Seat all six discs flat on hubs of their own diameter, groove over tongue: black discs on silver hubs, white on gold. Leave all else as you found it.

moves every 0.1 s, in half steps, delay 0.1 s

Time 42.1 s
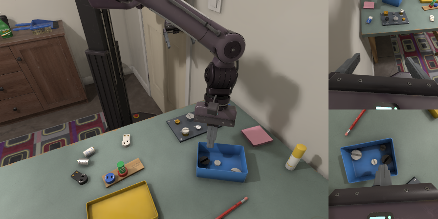C540 R528622346492595470403500523000e470511378 L517596483518566427402504479110e458566598

R493498460500488500500e520526515
R491502480500494500500
R494500496
hold
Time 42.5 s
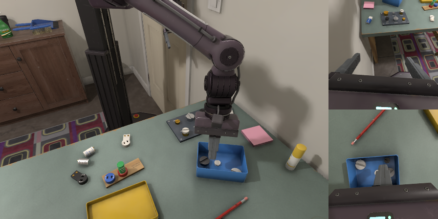C540 R528622340495595470401500517000e468513377 L517596483518566427402504479110e458566598

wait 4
R495498504
hold
hold
R497500522500498500513
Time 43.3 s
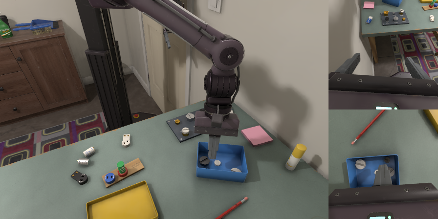C540 R528622340495595470401500517000e468513377 L517596484518566427402504479110e458566598

R499500547500496500500
R500500571502494499500
R501500592502492499500
R501500605502490499500
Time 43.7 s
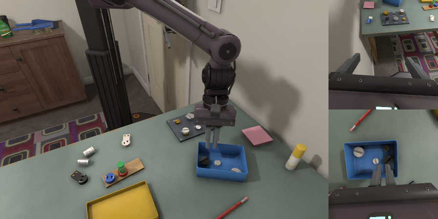C540 R529622355497595470401500513013e466512376 L517596483518566427402504479110e458566598

R502500609503488501500e542508520
R502500609503490501500e550508524
R503502606502490499500e555506526
R503504604503490501500e556510528
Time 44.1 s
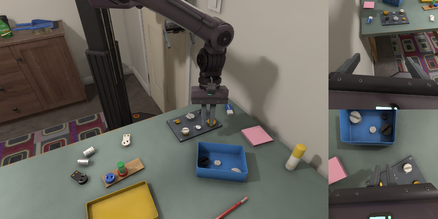C540 R531622379499596472400500504013e470512378 L517597484518566427402504479110e458566598

R503504598503490501500e557516532
R501512586504492501500
R499520568502494499500
R497522543502496499500
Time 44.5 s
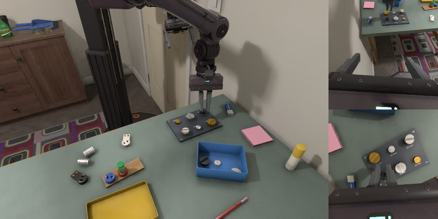C540 R532624398501596473400500498013e477514382 L517596484518566427402504479110e458566598

R499520523502496499500
R499512509
hold
R496500499
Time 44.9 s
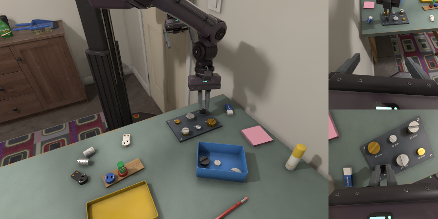C540 R532627401501597474400500496013e479516384 L517596484518566427402504479110e458566598

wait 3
R497502497
hold
hold
R496500499
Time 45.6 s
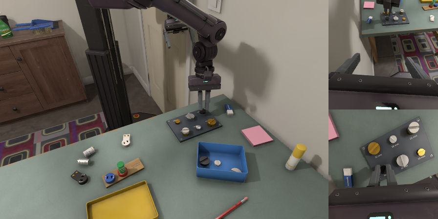C540 R532627401501597474400501496013e479516383 L517596484518566427402504479110e458566598

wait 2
R496508499
R496514499
R496516499
R496514499
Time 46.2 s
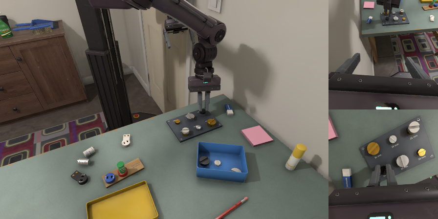C540 R532629401502597474400501496013e479517384 L517596484518566427402504479110e458566598

R494516500
R494516502
R496516501
R496518499501500502500
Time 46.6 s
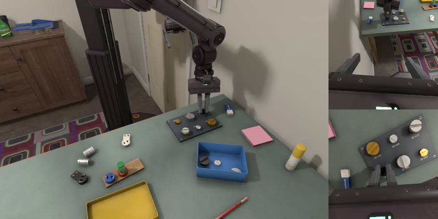C540 R532630401502596474400501496013e480518384 L517596484519566427402504479110e458566598

R496512499
R494504500
R494498500
R496492499
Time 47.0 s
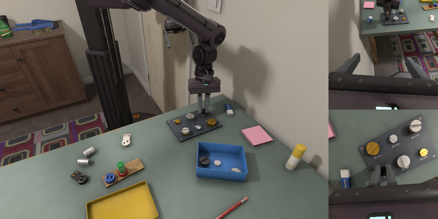C540 R532630401501597474400500496013e479518384 L517597484518566427402503478110e458566598

R496490501
hold
hold
hold
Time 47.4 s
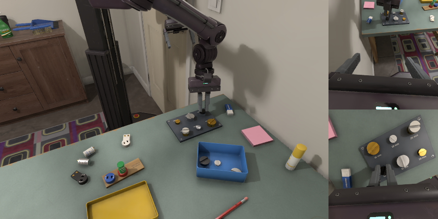C540 R532629401501597474400500496013e479517384 L517596484518566427402504479110e458566598

R497484497
R494466487500500500487
R491466454498504501500
R491478421498508501500e494488496
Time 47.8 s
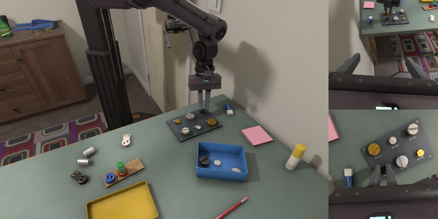C540 R532624398501597474400500497013e476514381 L517596484518566427402504479110e458566598

R491490402498510501500e492490494
R491498396497512499500e495500497
R488500394496512499500e503502501
R488500394496510499500
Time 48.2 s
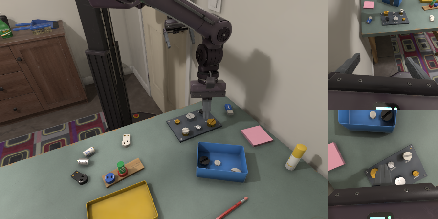C540 R530622377499596472400500505000e469512378 L517596484518566427402504479110e458566598

R489498396498510501500
R488500399498510501500
R490500404496510499500
R491498415496508499500
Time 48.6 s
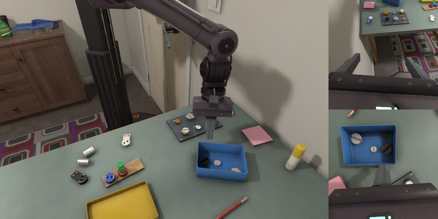C540 R529622353496596471401500513000e466512377 L517596484518566427402504479110e458566598

R492498437498506501500
R491498459498504501500
R492498482
R492498496
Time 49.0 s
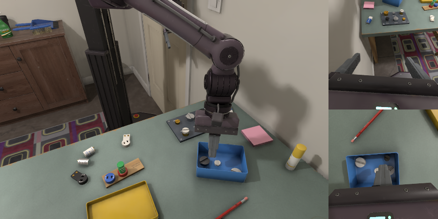C540 R528622340495595470401500517000e467513377 L517596483518566427402504479110e458566598

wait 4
R495500504
hold
R495500504
hold
hold
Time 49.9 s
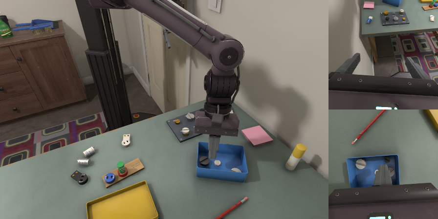C540 R528622340495595469401500517000e467513377 L517596484518566427402504479110e458566598

R492502501506500500500
R489508499512500498500
R487514498520502498500
R487516498526502496500
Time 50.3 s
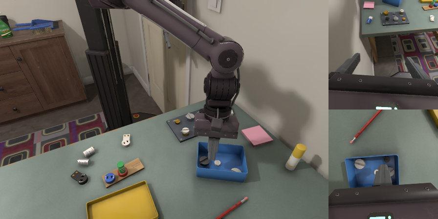C540 R527624340496598478402499518000e467514377 L517596484518566427402504479110e458566598

R487518500526500496500
R485518501524500496500
R484518503520500498500
R482520502516500497500
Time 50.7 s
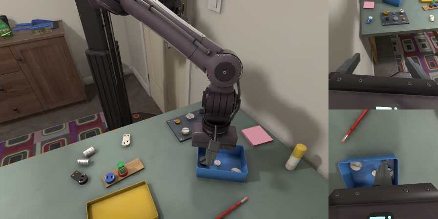C540 R526628339498600497402499517000e469519379 L517596483518566427402504479110e458566598

R480526504
R478528505
R481526506
R486518509
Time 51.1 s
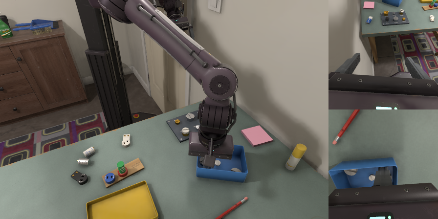C540 R524634338500600500402500517000e471524381 L517596483518566427402504479110e458566598

R487514511501502502500e549530539
R487512511e549530539
R489510512e544534538
R492510513e542534537
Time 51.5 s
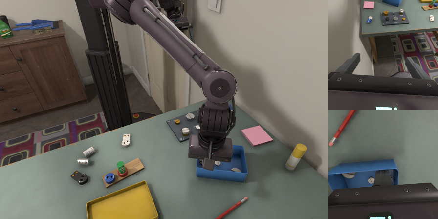C540 R524635338499600500402499518000e474525382 L517596484518566427402504479110e458566598

R494510515
R497510516
R497510516
R495510516
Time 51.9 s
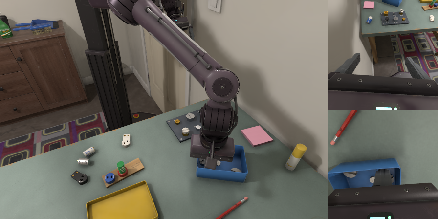C540 R526635338499600500402499518000e475525383 L517596484518566427402504479110e459566598

R495510516
R493510517
R493510517
R491508518
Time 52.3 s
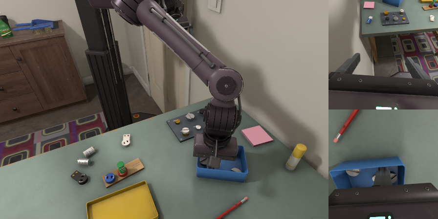C540 R528635339499600500402499518000e477526385 L517596484519566427402504478110e458566598

R488502514498500501500
R485492511492500502527
R484484508480500504500e504500505
R485480501468500504500e503500501
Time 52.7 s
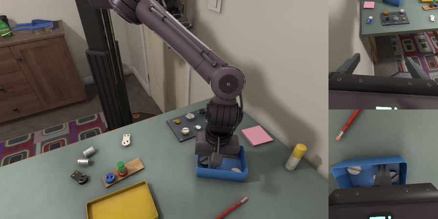C540 R529634339498600492402499518000e474523382 L517597483518566427402504478110e458566598

R485486499466500505500
R492490494468500504500
R496492493474500504500
R495496497484500503500
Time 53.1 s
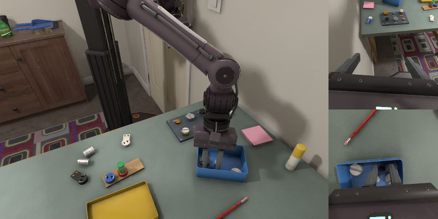C540 R528632338495595469402500518027e471520380 L517596484518566427402504479110e458566598

R494498500492500502500
hold
hold
hold
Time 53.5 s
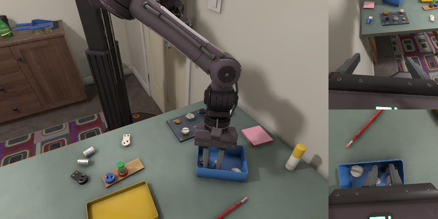C540 R528631337494594466402500518027e471520380 L517596484518566427402504479110e458566598

hold
R494510502500498500500
R494520502
R492520502498498501500
R494512502
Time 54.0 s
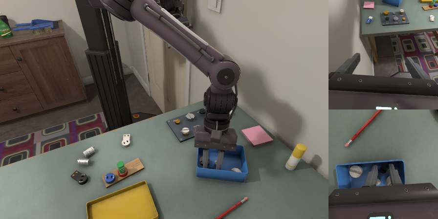C540 R528634337494594466401500517027e472523381 L517596484518566427402504479110e458566598

hold
R492500502
R492498502500500500473
hold
hold
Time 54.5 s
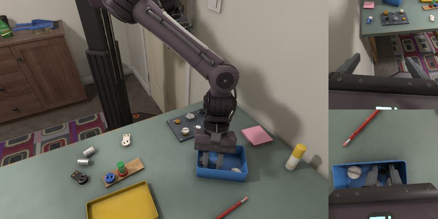C540 R528636337494594466401500516027e473523381 L517596484518566427402504479110e458566598

hold
hold
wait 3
R492482502
R493464504
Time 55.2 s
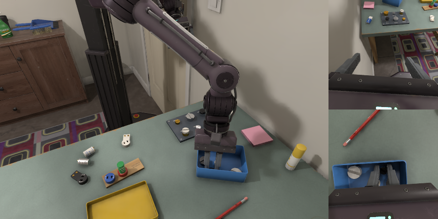C540 R528635337494594466401500516018e472522381 L517596484518566427402504479110e458566598

R494456508500490500500
R494456515500478500500
R494462521500470500500
R494470527500466500500
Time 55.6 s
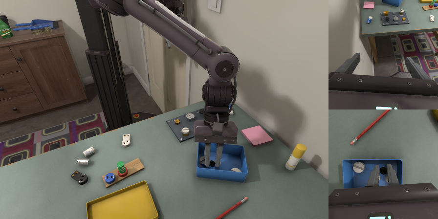C540 R528626339499594465400501505018e464515376 L517596484518566427402504479110e458566598

R496480533500464500500
R496486539500462500500
R495494542500462500500
R495496542500464500500
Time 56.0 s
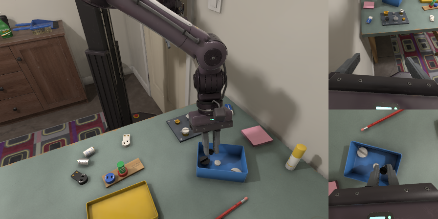C540 R528622347508594466403500477018e456512373 L517596484518566427402504479110e458566598

R495498542500464500500
R495500542500462500500
R495502542500462500500
R495500544500464500500
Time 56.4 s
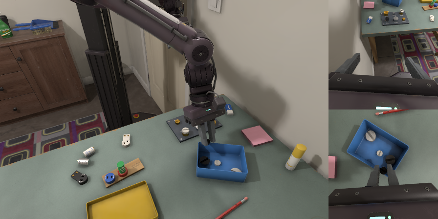C540 R528622356517594470413500450018e451510372 L517596484518566427402504479110e458566598

R495500542500464500500e515496501
R495500542502462499500e513500502
R495500542502462499500e504510501
R493502544500464500500e513510502
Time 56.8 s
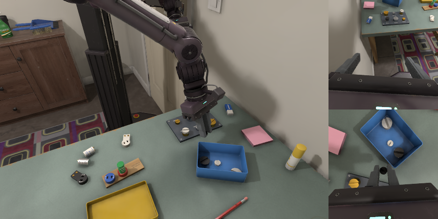C540 R528621365525594477431500427018e445510371 L517597484518566427402504479110e458566598

R493504542500464500500
R495504542499462498500
R495508542500462500500
R494514540500464500500
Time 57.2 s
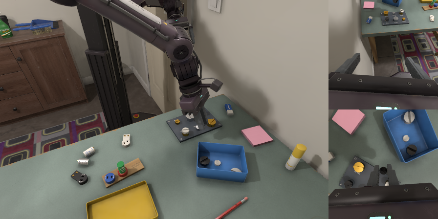C540 R527622374531594484455500411018e443510371 L517596484518566427402504479110e458566598

R495520535502464499500
R493524530502466499500e531518505
R494524521500472500500
R494522515500478500500
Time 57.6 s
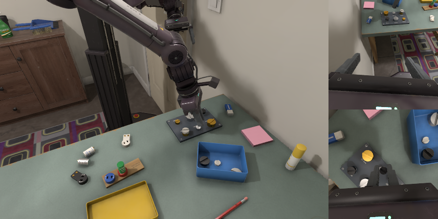C540 R527627382534594494480501402018e443512371 L517596484518566427402504479110e458566598

R499518509499484498500
R496516506500490500500
R494508502500496500500
hold
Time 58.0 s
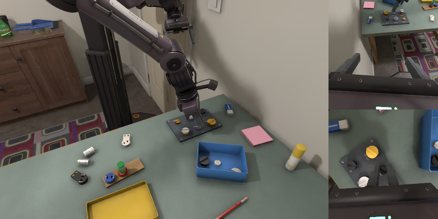C540 R527630383535594498491501400018e444513372 L517596484518566427402504479110e458566598

hold
hold
hold
R497500499
hold
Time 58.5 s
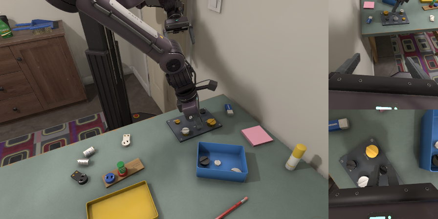C540 R526630383535594497491501400018e444513372 L517596484518566427402504479110e458566598

hold
hold
R496504501498500501500
R497508503
R497508503
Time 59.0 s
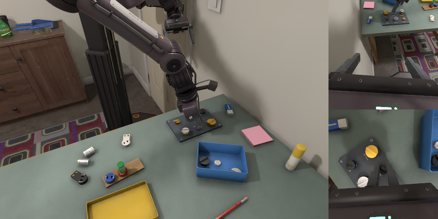C540 R527631383535594497491500400018e445513372 L517596484518566427402504479110e458566598

R498508501
R496506501
R496504499
hold
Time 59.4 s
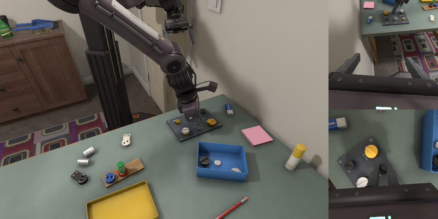C540 R526632383535594497491500400018e445514372 L517596484518566427402504479110e458566598

R493504498
R494504500
R496506501
R496512501
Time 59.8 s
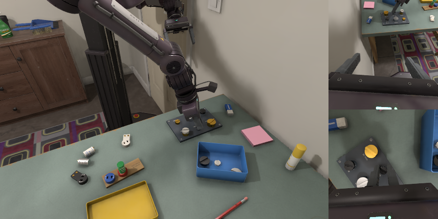C540 R527632383535594497491500400018e445514372 L517596484518566427402504479110e458566598

R496516501
R496516501
hold
R496512499
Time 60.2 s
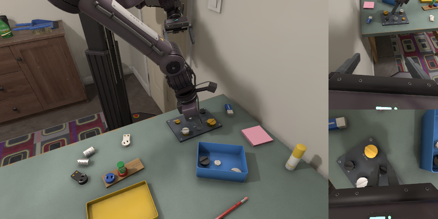C540 R527632383535594496490500400018e446514372 L517596484518566427402504479110e459566598

R496508499
hold
hold
R496508501
hold
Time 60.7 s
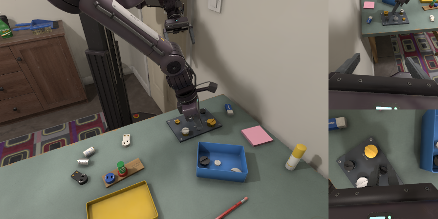C540 R527632383535594497491500400018e446514372 L517596484519566427402504478110e458566598

R498500501
hold
hold
hold
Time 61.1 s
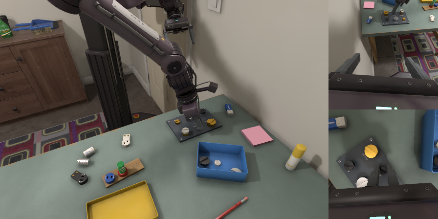C540 R527632383534594497491500400018e446514372 L517596484518566427402504479110e458566598

R497498503
hold
hold
hold
hold
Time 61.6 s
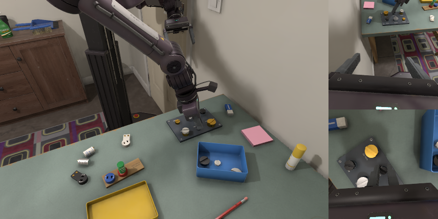C540 R526632383535594497491500400018e445514372 L517596483518566427402504479110e458566598

R499502503500500500510
hold
hold
hold
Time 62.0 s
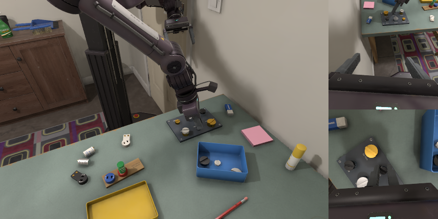C540 R527632383535594497491500400026e446514372 L517596484518566427402504479110e458566598

R496498499
R493484498
R493468492498502501512
R493456465
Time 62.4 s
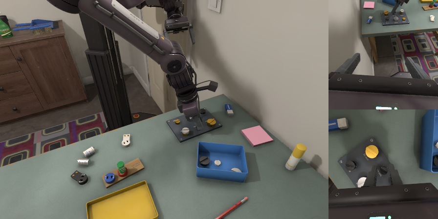C540 R526629383535594497490500400035e443513371 L517596484518566427402504479110e458566598

R492454431501504502500
R489472409501506504500
R488492399501506504500
R490498400501504504500
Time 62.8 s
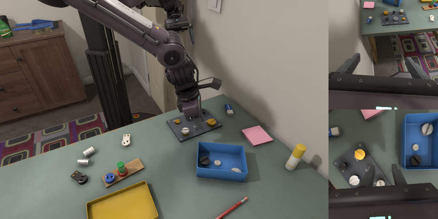C540 R525622367533594496487500401040e438510371 L517596484518566427402504479110e458566598

R490500411501504502500
R493500433501504502500
R494500456
R495498478
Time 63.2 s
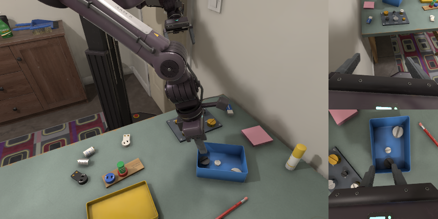C540 R524622349531595496484501401040e440511371 L517596483518566427402504479110e458566598

hold
hold
hold
R497500503500502500500
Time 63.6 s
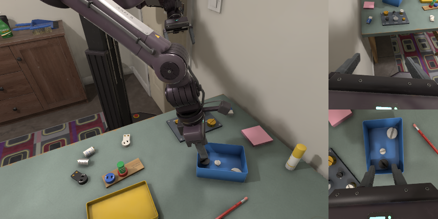C540 R524622347531595496484501401040e440511371 L517596483518566427402504479110e458566598

R497502503
R501514502499500504500
R504528501499502509500e578516508
R507538502e585518510
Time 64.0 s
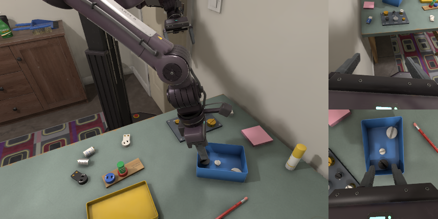C540 R524625347527596495482500402040e445512371 L517596483518566427402504479110e458566598

R507542502499500504500e578524514
R501538502
R499530503
R496520501
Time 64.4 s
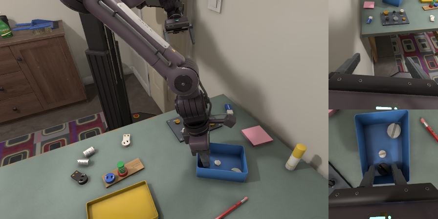C540 R526634347525597495482500402040e452515373 L517596483518566427402504479110e458566598

R496512501
R494506502
hold
hold
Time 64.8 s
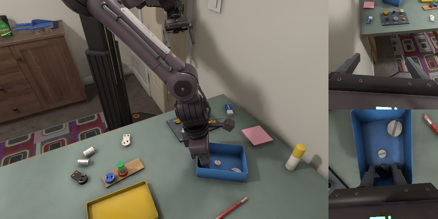C540 R526635347526597495482500402040e453516373 L517596484518566427402504479110e458566598

R496498501500500500460
hold
hold
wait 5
R495484504
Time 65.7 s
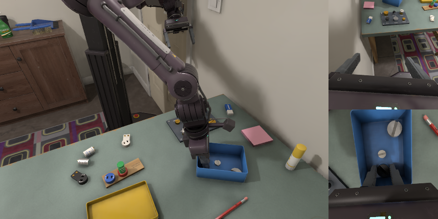C540 R526635347526597495482500402031e453516373 L517596483518566427402504479110e458566598

R495464504
R496442506
R495430516
R491444549500504500500
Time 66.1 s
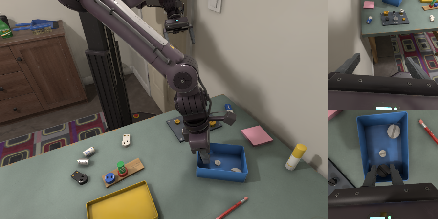C540 R526626348526596495482500402031e446511371 L517596483518566427402504479110e458566598

R487470582500508500500
R484492598501510502500
R485502602501512502500
R486506604500512500500
